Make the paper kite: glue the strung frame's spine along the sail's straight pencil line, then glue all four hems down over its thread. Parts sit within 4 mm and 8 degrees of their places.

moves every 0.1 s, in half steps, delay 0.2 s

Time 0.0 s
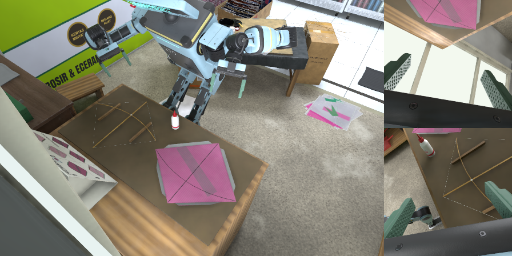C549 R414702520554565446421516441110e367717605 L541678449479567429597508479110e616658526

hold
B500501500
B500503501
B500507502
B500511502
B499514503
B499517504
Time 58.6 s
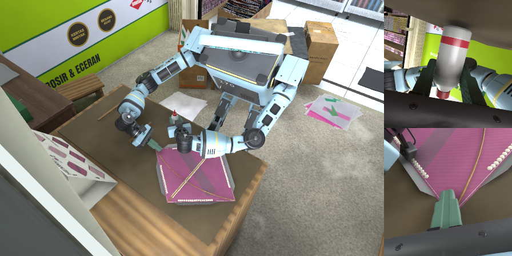C549 R468755434575560470464499407000e445727526 L484743475473524593404499472036e576731432

hold
L500504500500500498529
hold
hold
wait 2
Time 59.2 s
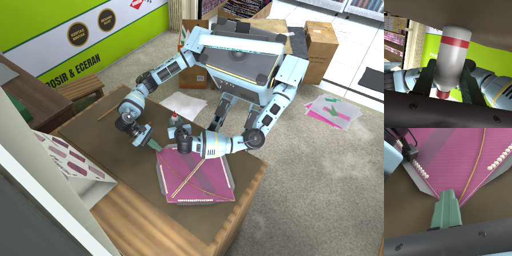C549 R468755434575560470464499407000e444727526 L484744475473524593404500472036e576731432

hold
hold
hold
hold
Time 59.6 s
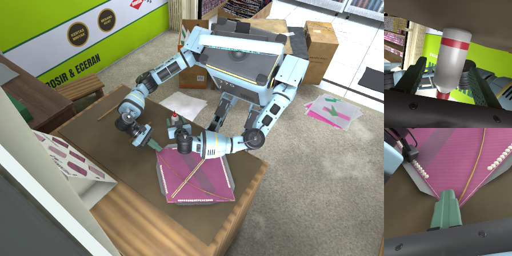C549 R468755434575560470464499407000e444727526 L484744476473524593404500472065e576731432

hold
L502494488
L508484467
L512478452
L514478450
L512476452
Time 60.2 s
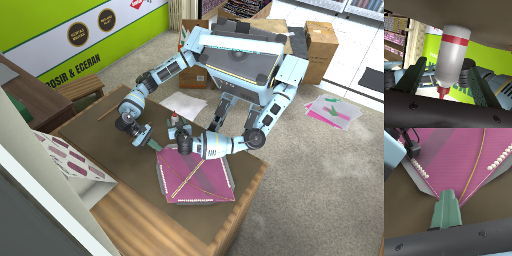C549 R468755434575560470464499407000e444727526 L485742471473524593404500472065e577729430

L514476452
L511482462
L504492481
hold
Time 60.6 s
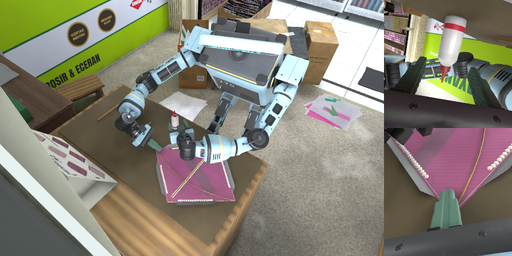C549 R469755434575560470464499407000e444727526 L489736460473524593404500472065e578725427

hold
hold
R502478500502500502540 L505508495490480485460
R504450497502502502540 L509514491480458470460
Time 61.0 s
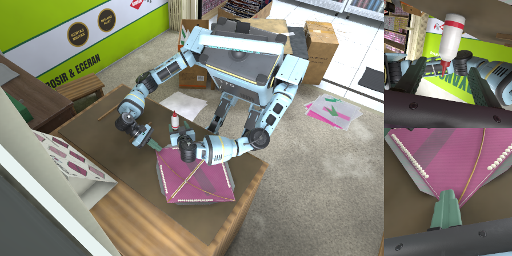C549 R468755434575560470464499407000e444727526 L489736459473524593404500472065e578725427

R512448486503506508540 L517516488475448463460e585464442
R521476475508512513540 L517516488473444461460
R526494466510514517540 L518518485473444461466
R528504464513516519534 L520516483475444461500
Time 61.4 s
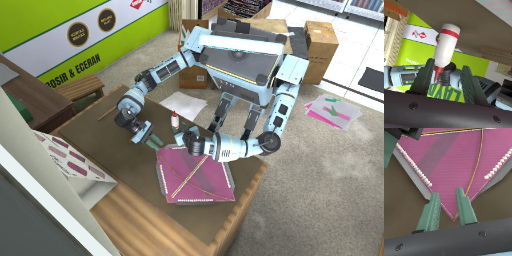C549 R470747432571563469461499408039e443722524 L491739457454545577419514444027e594718416

R528506464513518519500 L520514483477444463500
R528506466511516519500 L522514485477448463500
R528506466511516519500 L524516485477448461500
R530504466513518519500 L526514484475444461500
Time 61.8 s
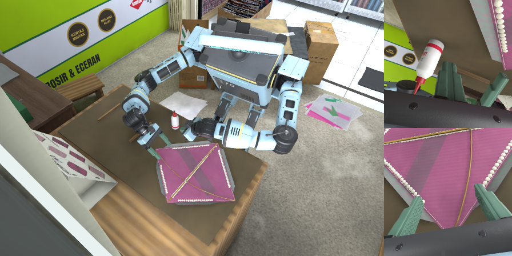C549 R477748423556576468448502414081e445719517 L496743454446574540459518411000e599696411

R530504466513518521500 L526514484475444461500
R530506464513516521500 L528514484475446461500
R530506464511516521500 L523524489482458470500
R528506466511518521500 L512536498490476483500e462486521
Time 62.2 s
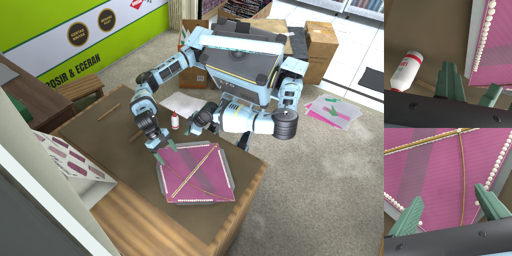C549 R484749416540586470438502422081e450714508 L502746451462592504502506400000e590678416

R521504475508514515500 L504532501495490493500
R511500489 L500514502
L500504502
hold
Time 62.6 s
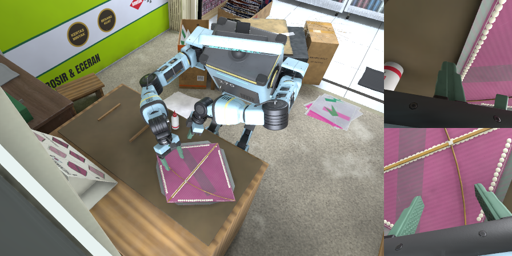C549 R489750410528592472430499428081e456710500 L503752450469595496514500401000e585676419

hold
R500514500502500500500 L500512500
R500532500 L500528498
R500538500 L501530492
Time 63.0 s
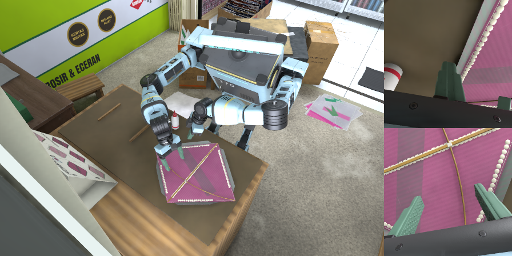C549 R488751410528592472430499428081e456711500 L503753451469595496513500401000e585677419

R500530500 L502516488
R500518500 L503502490
L501496494
L499494492
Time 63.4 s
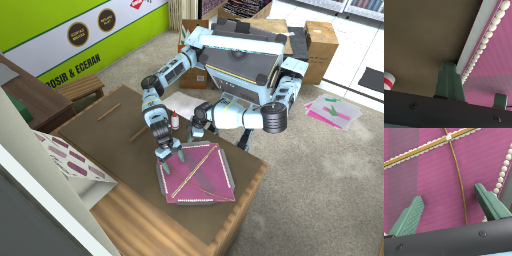C549 R489756410528592472430500428081e456713501 L504757449469595496513500401000e585679418

L501492490
L500490486
L502490484
L501494480
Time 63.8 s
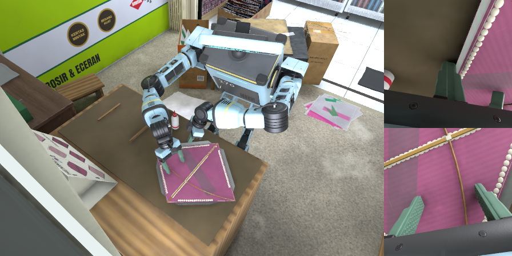C549 R489756410528592472430500428081e456713501 L504755447469595496513500401000e586679418

L501498476
L501506476
L501514478
L500518482
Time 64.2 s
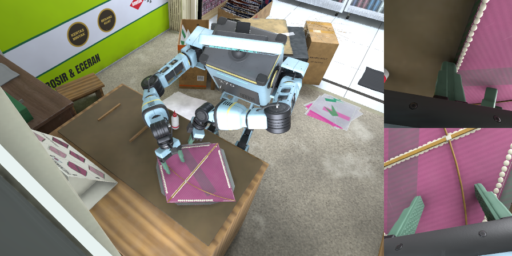C549 R489756410528592472430500428081e456713501 L504755444469595496513501401000e588679417

L500518488
L499514492
hold
hold
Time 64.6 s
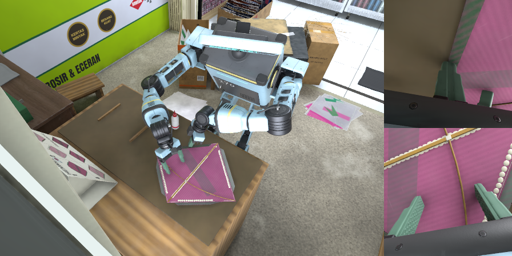C549 R489756410528592472430499428080e456713501 L505756442469595496513501401000e589681416

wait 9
L499502494
L499490494
L506470487500492500500e510476501
L519452479500482500500e526458499
L540458468500462500500e538460495
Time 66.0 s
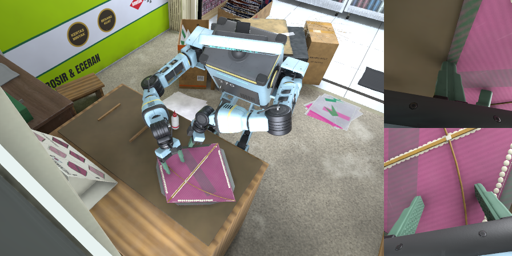C549 R489756410528592472430500428080e456713501 L505753441469595496516500401000e590678416

L563480457500440500500
L575494454500426500500
L579498453500422498500
L581498455500422498500e546480494
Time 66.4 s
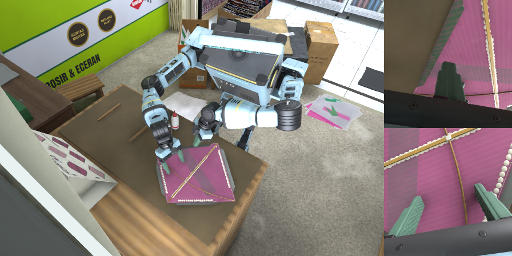C549 R489756410528592472430500428080e456713501 L517748432473595484554501416000e600671414

L581498455500424500500e544482496
L581498455500422500500e542488496
L579498457500422498500e538492497
L579500459500424498500e540494497
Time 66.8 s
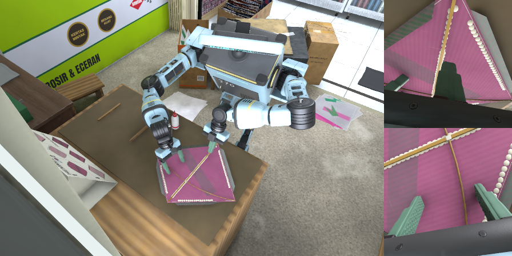C549 R489756410528592472430500428080e456713501 L535747423487595472592501460000e610668413

L577500460500426500500e542494498
L565514469500442500500
L540532485502468498500
L519532493502486498500
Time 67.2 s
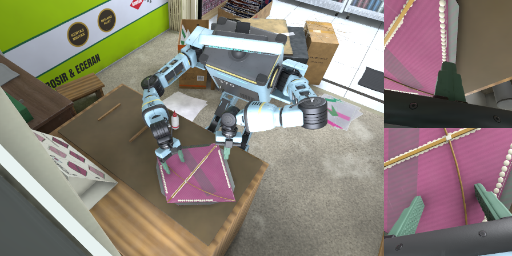C549 R489756410528592472430500428080e456713501 L552748415502595469599501511000e619667412

L506516497
hold
hold
L498518498
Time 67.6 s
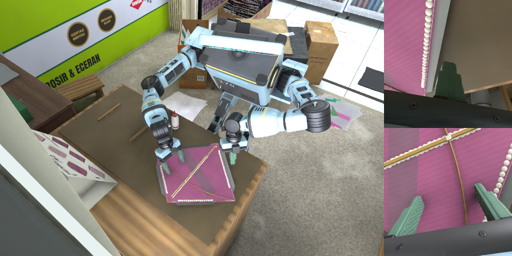C549 R489756410528592472430500428080e456713501 L554752414505595470598501518000e620670412

L494534497
L490528497
L487510496
L490498497
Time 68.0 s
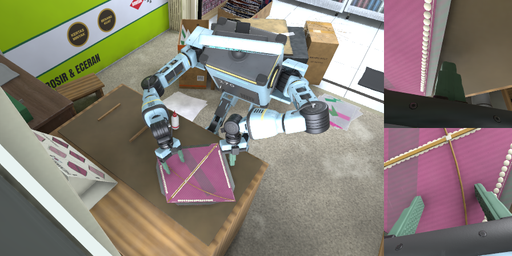C549 R489756410528592472430500428080e456713501 L553757413505595470598500517000e617673411

L494496499
L492494499
L490492497
L486490498
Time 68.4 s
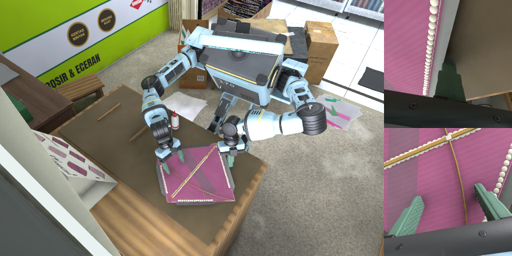C549 R489756410528592472430500428080e456713501 L552756413505595470598500518000e616673411

L481490496
L477494497
L475500495
L477508497
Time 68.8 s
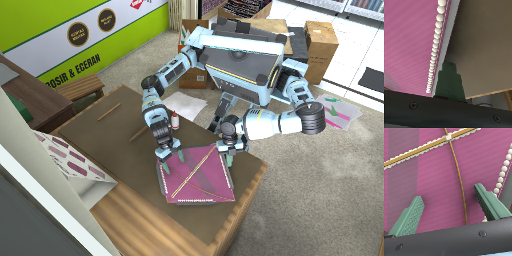C549 R489756410528592472430500428080e456713501 L549755413506595470598500518000e614672411

L479514497
L486516498
L492514499
L496510499
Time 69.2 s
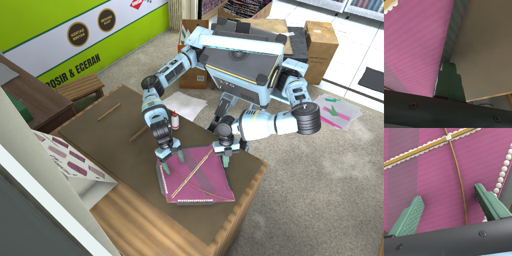C549 R489756410528592472430500428080e456713501 L546756412506595470598500518000e611674411

L496510499
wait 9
L496508499
L496498499e498492502
L494482497
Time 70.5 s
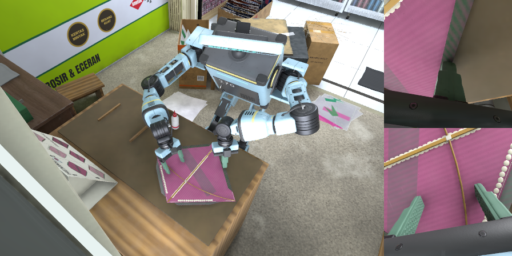C549 R488756410528592472430499428080e456713501 L545757412506595470598500518000e610674411

L486462488498508502500
L478450475498520502500
L468466454498542500500
L459488435496560503500
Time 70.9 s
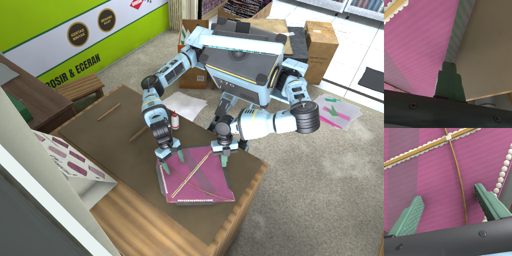C549 R488756410528592472430500428080e456713501 L543751410503595469599501513000e611670412

L456498425497570504500e517516494
L456498423497572504500e515516494
L456498425496570503500
L458498425495570505500
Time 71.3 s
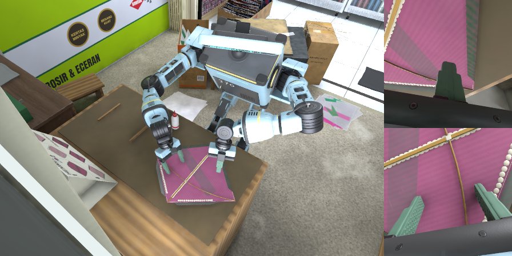C549 R488756410528592472430500428080e456713501 L534748396487594469595502468000e615673411

L461500431497568504500
L463498434497564504500
L462498438497562504500
L464498440496560503500
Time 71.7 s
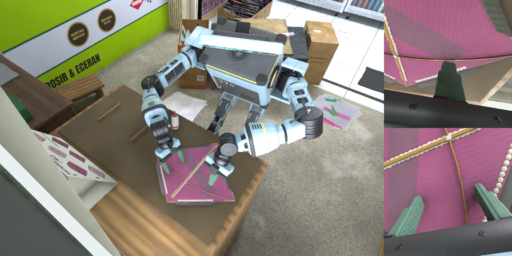C549 R488756410528592472430500428080e456713501 L526747380471593478566503425000e614680409

L466500444494558503500
L469500450496552503500e450548507
L476502455496544503500
L481512460496538503500
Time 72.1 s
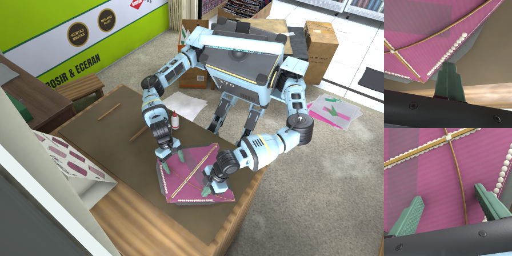C549 R488756410528592472430500428080e456713501 L518746368462592490528501404000e605690410

L486526470498526502500
L492534483498512500500
L497522490498504500500
hold
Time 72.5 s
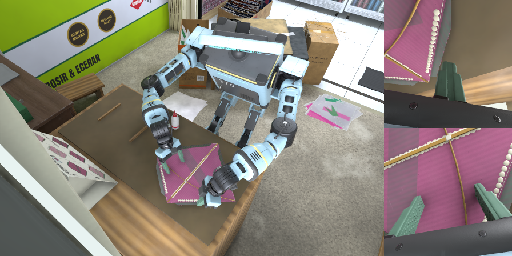C549 R488756410528592472430500428080e456713501 L514750360459591499504501400000e593697413

hold
L500518502
L501534504
L499528508
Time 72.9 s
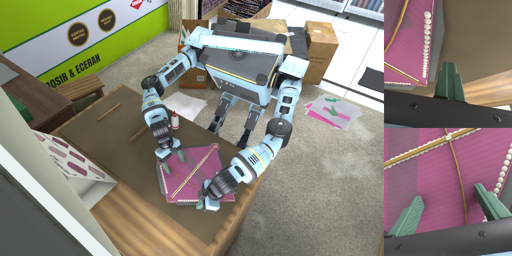C549 R488756410528592472430500428080e456713501 L514752360459591498503500400000e593698413

L500510512
L499500510
L501498504
L499494506
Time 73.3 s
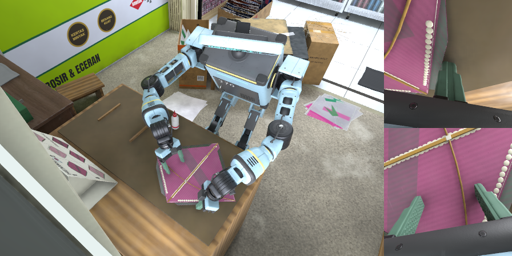C549 R489756410528592472430500428080e456713501 L514756362459591498504500400000e595699412

L499492508
L498492512
L498492518
L499496522
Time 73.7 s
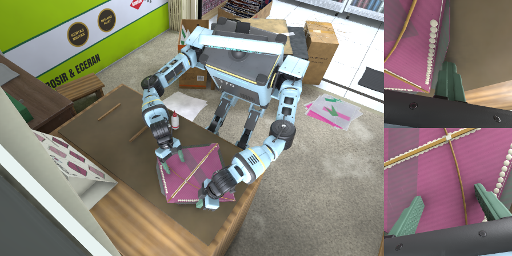C549 R489756410528592472431500428080e456713501 L514755363459591498504499400000e597698412

L499502522
L499510520
L498514516
L498518512
